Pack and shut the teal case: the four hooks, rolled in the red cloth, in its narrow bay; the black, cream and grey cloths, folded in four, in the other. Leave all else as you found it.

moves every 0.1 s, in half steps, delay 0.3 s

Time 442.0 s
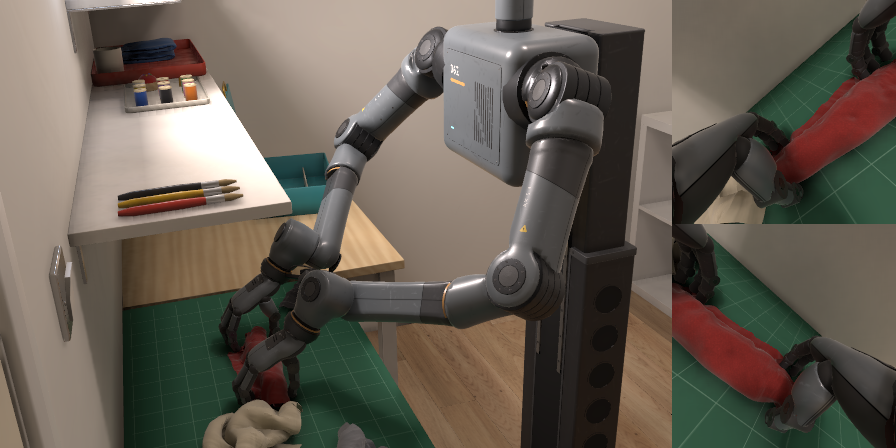C522 R447699581498600499405498468060t516510623i527587625m506587624r484584621e506624669 L460701535499600500598501520056t517486623i527417625m506410624r484417621e562633497

Rt500501500i500496500m500495500r500498500 Lt499505501i500501500m500504500r500503500
Rt500506500i500495500m500497500r500497500 Lt499515503i500495501m500501501r500499500
Rt500508500i499493500m500496500r500496500 Lt499519503i501493501m500499501r500497500
Rt500507500i500495500 Lt499515502i501493501r500497500
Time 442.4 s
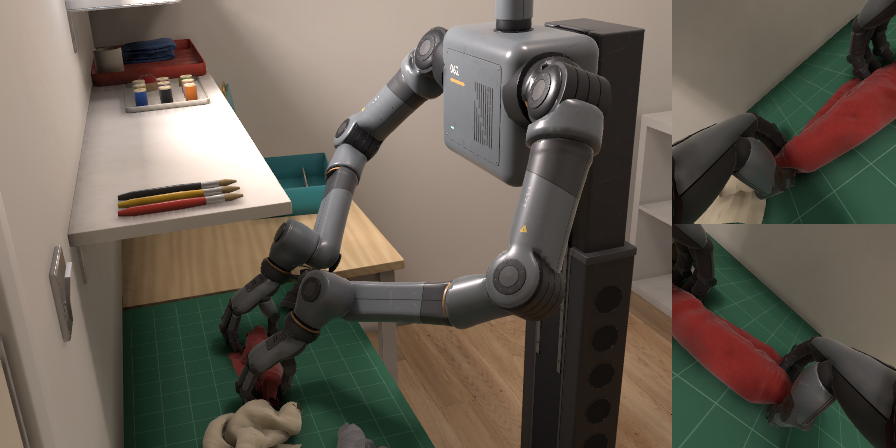C522 R447699581498600499405498468050t517517623i527583625m506584625r484581621e506624669 L460701535499600500598501521027t518466621i526427624m506420624r485422621e562633497

Rt500503500i500496500m500497500r500496500 Lt500509501i501494500
R500502500i500497500m500497500r500495500 Lt500507500m500499501
Lt500506500
Rt500499500m500498500r500497500 Lt500506500i500501500
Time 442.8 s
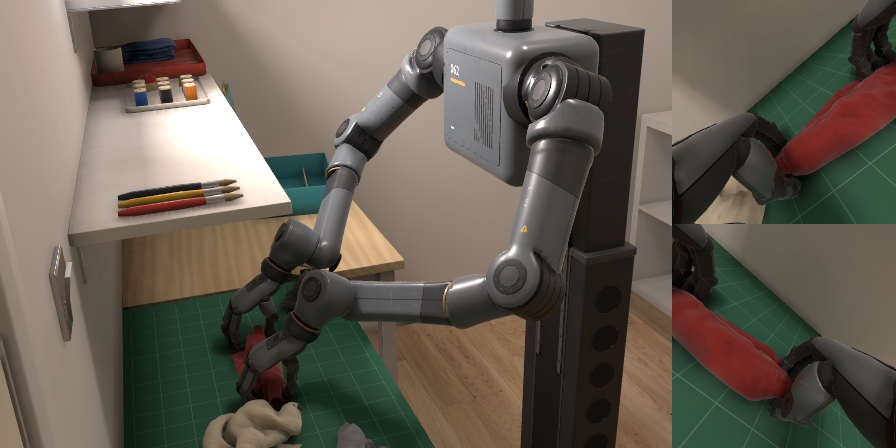C522 R447699581498600499405498468039t517523623i526578625m506580625r485577621e506624669 L460701535499600500598501521047t517483624i526421625m506420624r484420621e562633497

Rr500498500 Lt500502500
Rr500498500 Lt500499500i500501500r500501500
Rt500499500r500499500 Lm500501500r500504500
Rt500496500i500499500m500501500r500503500 Lt500491500i500504500m500502500r500505500
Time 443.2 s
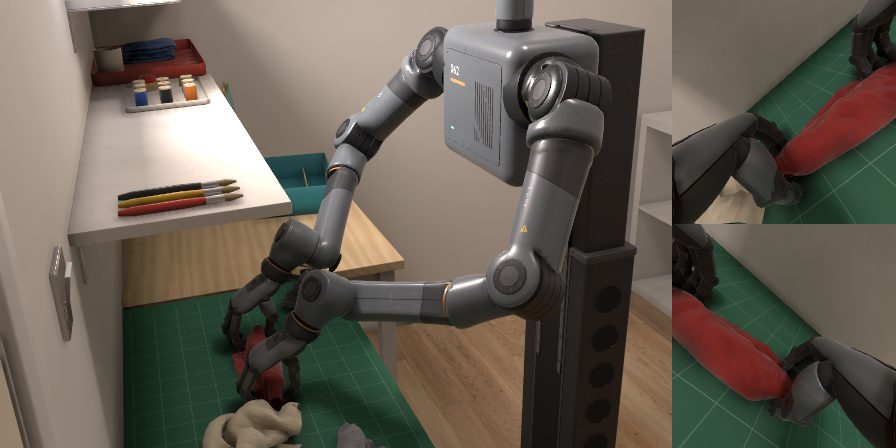C522 R447699581498600499405498468038t517522623i526577625m506577625r485572621e506624669 L460701535499600500598501521054t517489624i527419625m506420625r484419621e562633497

Rt500494500i500501500r499506500 Lt500497500i500503500r500501500
Rr499507500 Lt500494500i500503500r500503500
Ri500501500m500501500 Lt501485498i499507499m500506499r500504500
R500502500t500501500i500499500m500499500r500499500 Lt501480497i499510499m500508499
Rt500503500m500499500r500495500 Lt501482497i499510499m500509499r500504500
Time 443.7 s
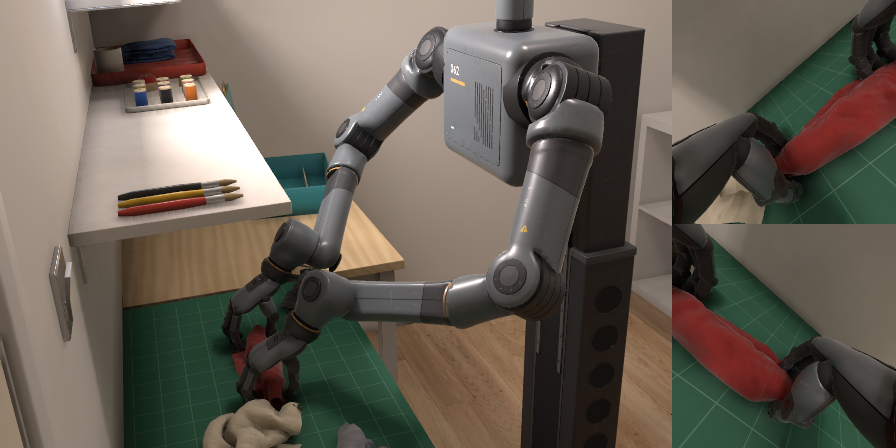C522 R447699581498600499405498468042t517519623i526577625m506577625r485574621e506624669 L460701535499600500598501521049t517486624i526422625m506420624r485423621e562633497

Rt500507500i500496500m500498500r501494500 Lt499507501i500497501m500501501r500498500
Rt500502500i500499500m500499500r500497500 Lt499511502i500496501m500502501r500499500
Rt500509498i500494499m500497499r500497500 Lt499510502i500495501r500499500
Rt501516496i499489498m500494498r500497500 Lt500502501i500498501m500500501
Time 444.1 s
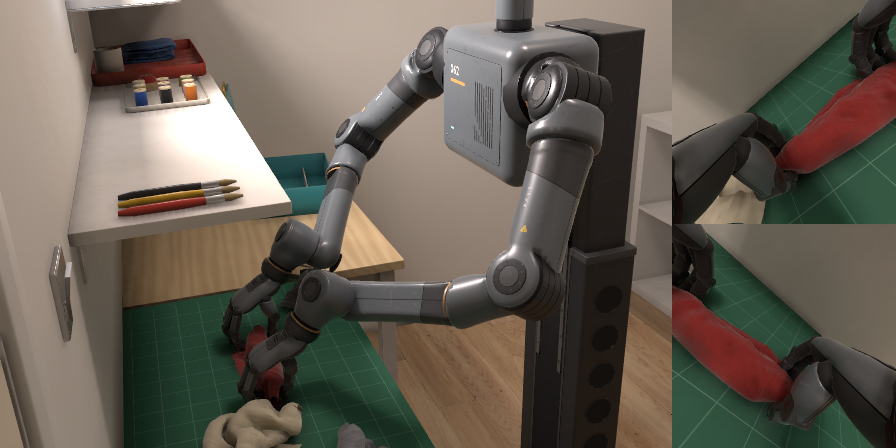C522 R447699581498600499405498468043t517518623i526577625m506577625r485576621e506624669 L460701535500600500598500520025t518469622i526430624m506425624r485427621e562633497

Rt502523494i499485497m500492498 L502506501i500501500r500504500
R501500498t502519495i499487498m500493499r500497500 Lt501492499i500505499m500502500r501507500
Rt501511497i499492499m500494500r500496500 Lt501487497i499508498m500504499
Rt499500501i500497500r500495500
